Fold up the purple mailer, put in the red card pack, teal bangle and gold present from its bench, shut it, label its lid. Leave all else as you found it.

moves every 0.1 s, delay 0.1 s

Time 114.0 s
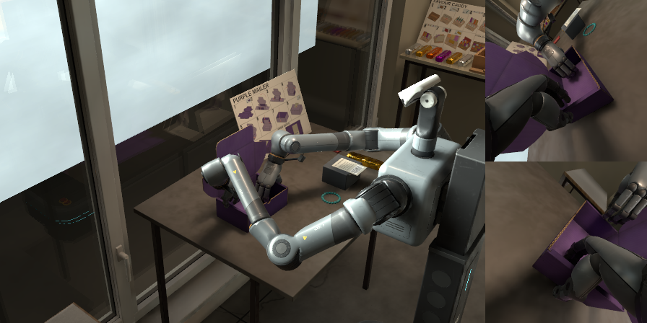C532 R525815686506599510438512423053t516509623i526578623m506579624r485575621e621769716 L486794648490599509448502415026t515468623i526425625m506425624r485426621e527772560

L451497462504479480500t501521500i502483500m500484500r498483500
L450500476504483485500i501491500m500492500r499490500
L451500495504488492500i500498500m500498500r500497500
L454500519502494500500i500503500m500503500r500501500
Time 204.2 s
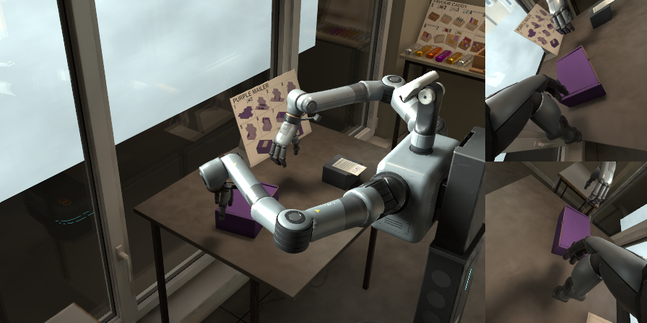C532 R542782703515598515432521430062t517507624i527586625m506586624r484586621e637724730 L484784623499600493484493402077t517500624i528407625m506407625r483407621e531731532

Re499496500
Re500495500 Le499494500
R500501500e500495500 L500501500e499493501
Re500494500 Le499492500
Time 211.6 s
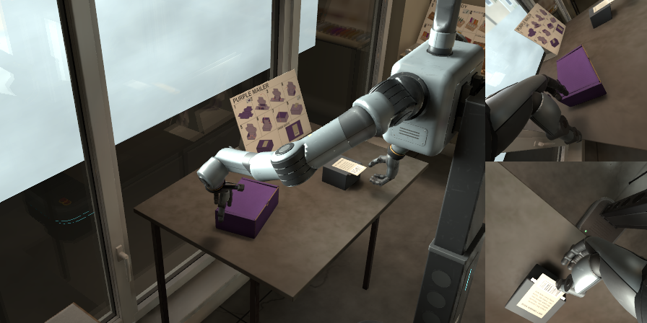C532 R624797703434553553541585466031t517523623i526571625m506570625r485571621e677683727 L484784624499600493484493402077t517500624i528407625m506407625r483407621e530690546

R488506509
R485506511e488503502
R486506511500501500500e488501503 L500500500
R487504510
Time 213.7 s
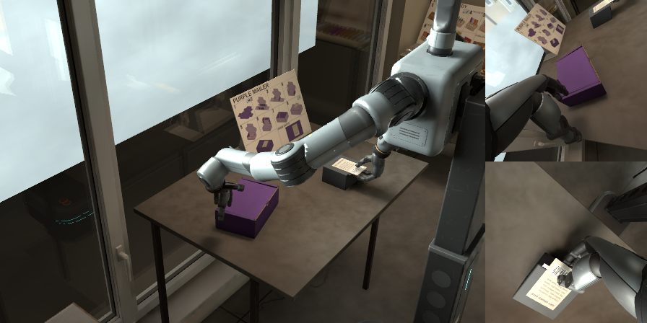C532 R613800711435553554541585466010t517532623i525559625m506558625r486559621e670684728 L484784623499600493484493402077t517500624i528407625m506407625r483407621e530690546

Rt500504500i499494500m500495500r500494500
Rt500504500
Rt499505500
Rt500502499i500498499m500499499r500496500
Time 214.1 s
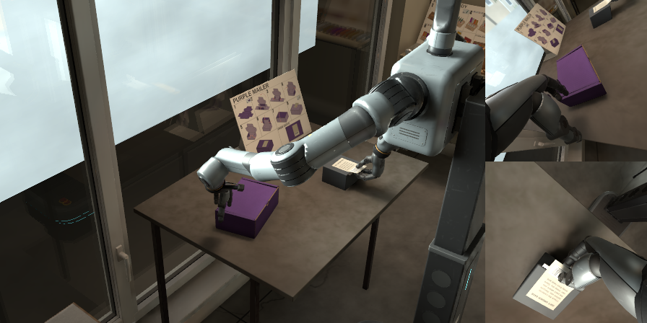C532 R613800711435553554541585466000t517536624i524553625m506552625r487552621e670684728 L484784623499600493484493402077t517500624i528407625m506407625r483407621e530690546

Rt500506497i500496498m500498498
Rt501509496i500494497m500497498
Rt501510497i500495498
hold
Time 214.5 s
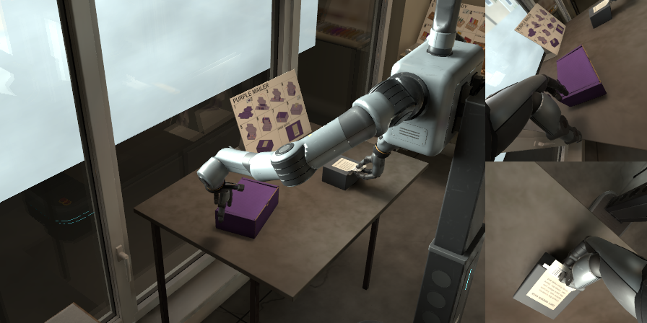C532 R613800711435553554541585466000t517537623i524551624m506552624r487548621e670684728 L484784623499600493484493402077t517500624i528407625m506407625r483407621e530690546

hold
R501500499m500497499
hold
hold
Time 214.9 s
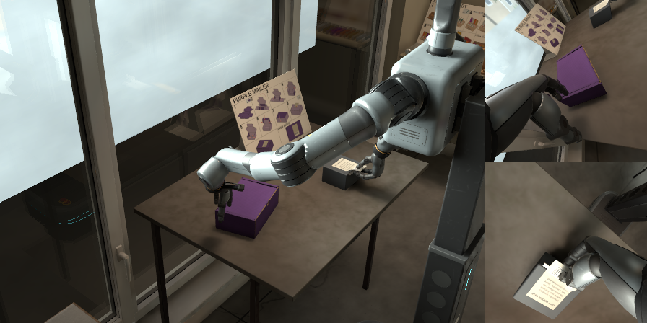C532 R613800711435553554541585466000t517538623i524551624m506552624r487548621e670684728 L484784623499600493484493402077t517500624i528407625m506407625r483407621e530690546

R502494498
R503488497
R505485497
R505483497
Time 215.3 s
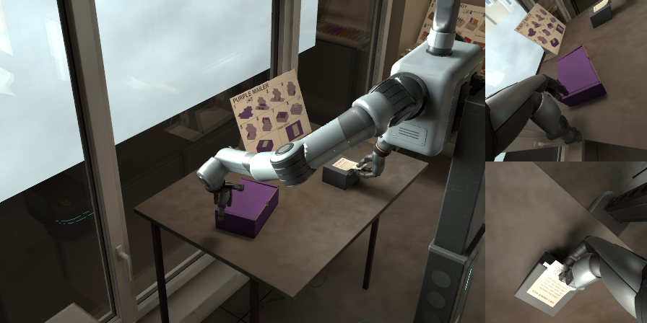C532 R613798711435553554541585466000t517538623i524551624m506551624r487548621e671682728 L484784624499600493484493402077t517500624i528407625m506407625r483407621e530690546

R505480496
R506478495 L500500501
R507476494 L500500500
R510475491
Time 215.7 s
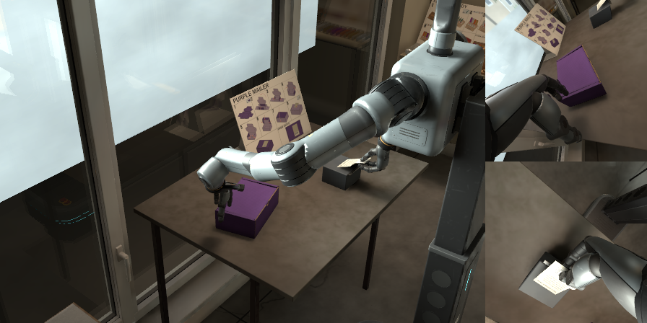C532 R616789709435553554541585466000t517538623i524551624m506551624r487548621e675676729 L484784624499600493484493402077t517500624i528407625m506407625r483407621e530690546

R514474488
R515475484
R506479483
R492485483500499500500
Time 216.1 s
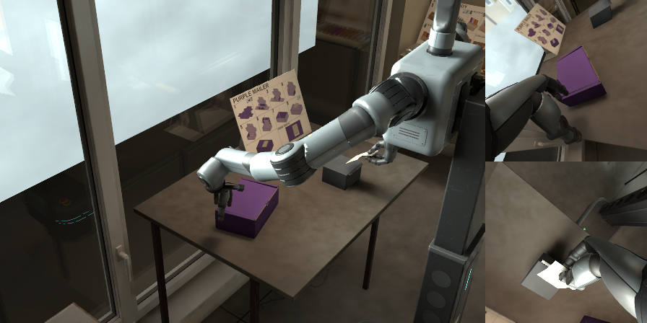C532 R621778704435553554541585466000t517538623i524551624m506551624r487548621e682669728 L484784623499600493484493402077t517500624i528407625m506407625r483407621e530690546

R473492484500497500500
R459497484500496500500e465518507
R452499484500497500500
R451499484500497499500
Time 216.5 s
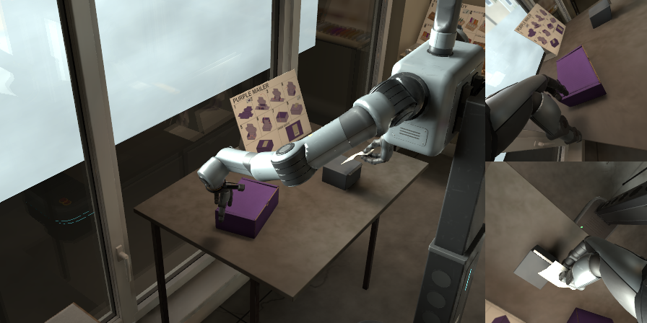C532 R612774697433553551542585467000t517538623i524551624m506551624r487548621e674673730 L485784623499600493484493402077t517500624i528407625m506407625r483407621e530690546

R451499483500496499500
R451499483500496500500t502509497m500496498
R452499484499497500500
R452499484499497500500 L500500501
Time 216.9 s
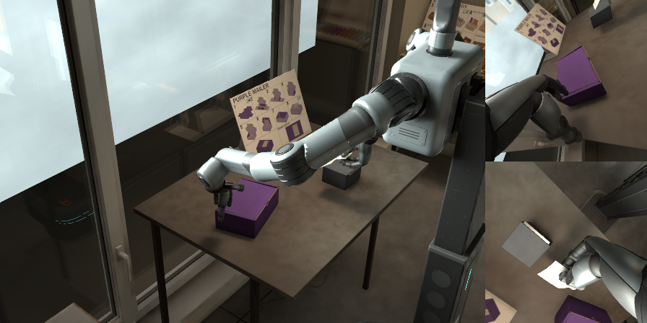C532 R590774689430554548544584470000t517538623i524551624m506551624r487548621e655680730 L484784623499600493484493402077t517500624i528407625m506407625r483407621e530690546

R451499484500496500500
R451499484500496500500
R452499484499496499500
R452499483499496499500 L500500499
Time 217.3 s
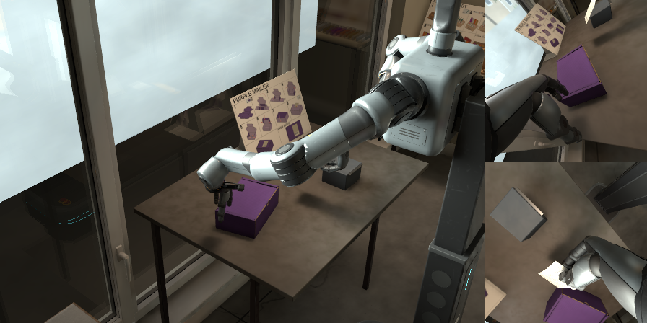C532 R569774682428554544546584472000t517538623i524551624m506551624r487548621e638685726 L484784624499600493484493402077t517500624i528407625m506407625r483407621e530690546

R451499483500496500500
R451499483500496500500
R452499484499497500500
R452499484499497500500
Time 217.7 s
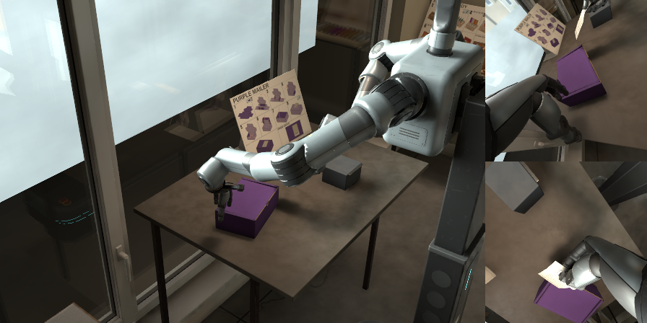C532 R548774675426555540549584474000t517538623i524551624m506551624r487548621e621687718 L484784623499600493484493402077t517500624i528407625m506407625r483407621e530690546

R452499484500496500500
R453498484500496500500
R458498485499496500500
R465499488499497500500
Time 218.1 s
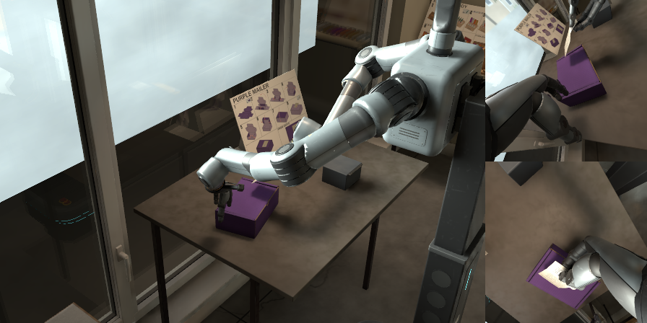C532 R527774668425555536550583476000t517538623i524551624m506551624r487548621e608688707 L484784623499600493484493402077t517500624i528407625m506407625r483407621e530690546

R476499492500498500500
R486499495
R494500498
R499500500 L501499501
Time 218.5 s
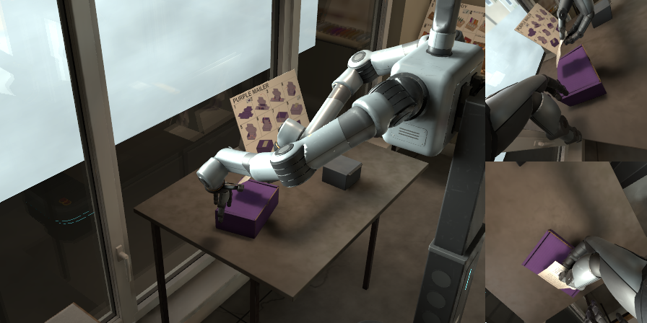C532 R516774664424556533551583478000t517538623i524551624m506551624r487548621e601688698 L484784623499600493484493402077t517500624i528407625m506407625r483407621e530690546

hold
R501500500
R499502500 L500500501
R495510502 L502498509499501502500
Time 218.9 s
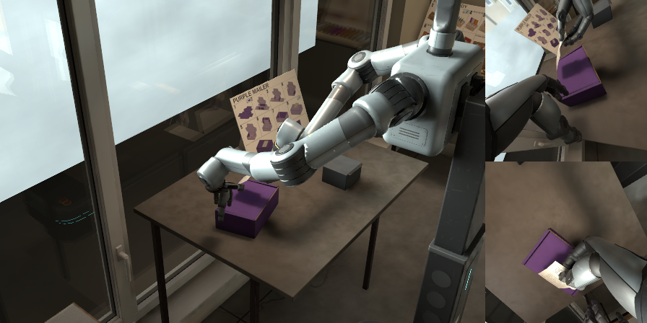C532 R515774664424556533551583478000t517538623i524551624m506551624r487548621e601688698 L484784624499600493484493402077t517500624i528407625m506407625r483407621e530690546

R492519505 L505496519498502503500
R493523505 L508493530498503504500
R495522504 L508492536498503506500
R499519501499500499500 L508492535497503506500
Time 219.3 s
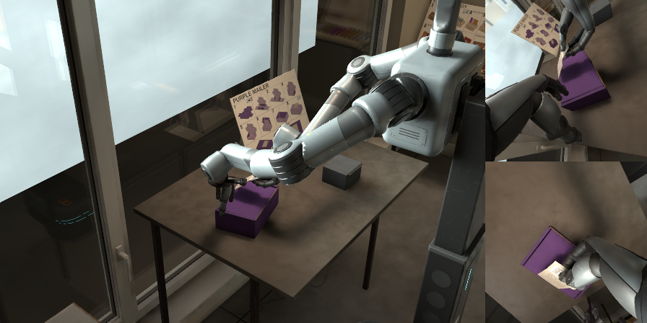C532 R513781665424556533551583478000t517538623i524551624m506551624r487548621e600692694 L486782631495600491482491402077t517500624i528407625m506407625r483407621e529690549

R503516499498500497500 L507493529498503505500
R507514497498500496500 L505495520499502503500
R508513496498499495500 L505498516499501502500
R508513497498500495500 L512503529
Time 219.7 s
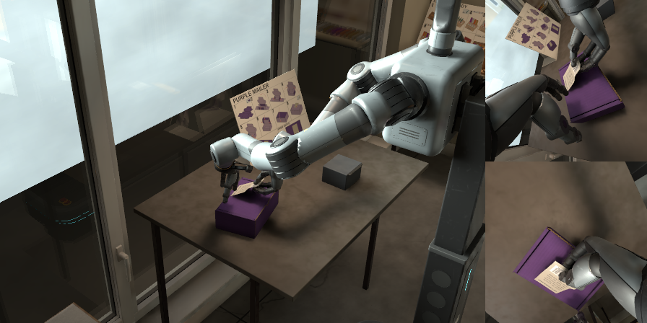C532 R514788665426559532554581476000t517538623i524551624m506551624r487548621e600695690 L488779643487599489479486403077t517500624i528407625m506407625r483407621e527691556

R506512498498500496500 L519508543
R504508499499500497500 L518514540
L512520527
L505524512
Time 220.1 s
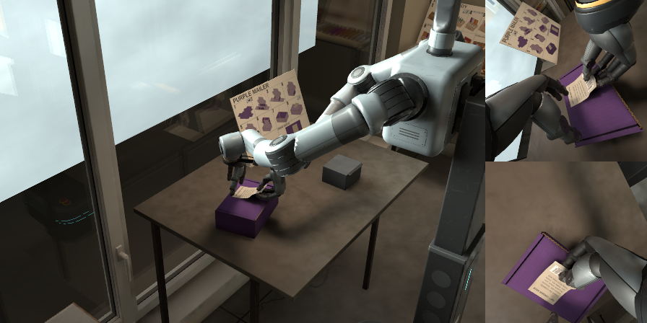C532 R516793664430564530559577474000t517538623i524551624m506551624r487548621e600697687 L494783658487598488479485403077t517500624i528407625m506407625r483407621e528696567

L501525502
L500521497
L500515499
L500511500
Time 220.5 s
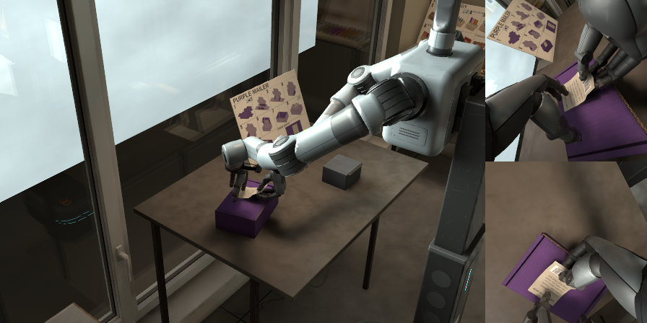C532 R516793664430564530559576474000t517538623i524551624m506551624r487548621e600697687 L496793661487598488478485403077t517500624i528407625m506407625r483407621e530701573

L501508501
L500507499
L500506499
Li500498500
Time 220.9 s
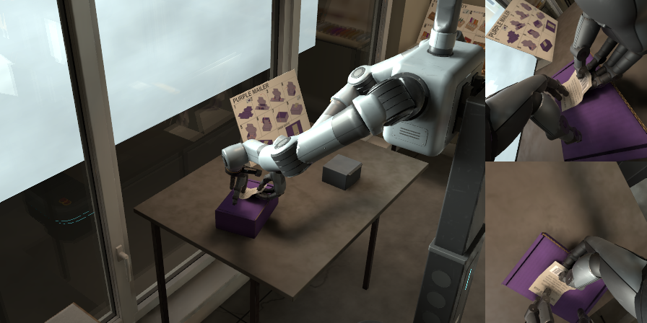C532 R516793664430564530559577475000t517538623i524551624m506551624r487548621e600697687 L496795661487599490478487403077t517500624i528408625m506407625r483407621e531702575

Li500497500
R501500501
hold
L500506499i500496500
